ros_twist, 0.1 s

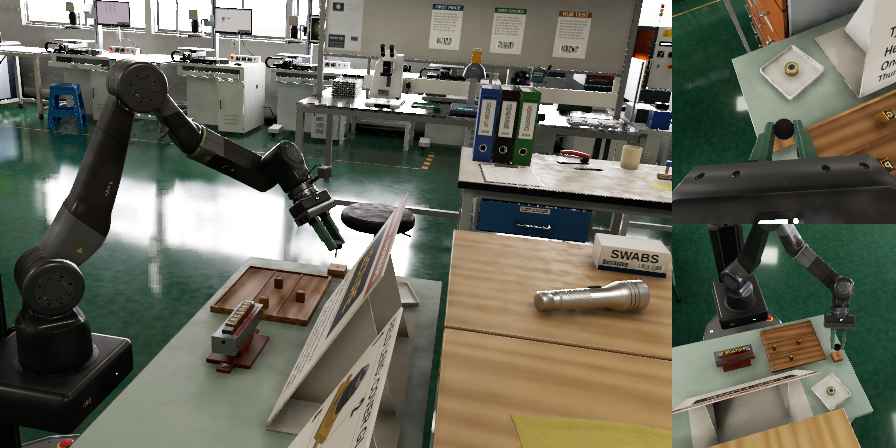R 595 286 82, 63 -20 -75, -33 -94 -3, 25. Camera 833 -1041 577, -17 93 -32, 98 19 6

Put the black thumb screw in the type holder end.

twist: {linear: {x: -0.070, y: -0.204, z: 0.054}, angular: {x: 0.53, y: 0.16, z: -0.19}}
gripper: {position: 0.017}
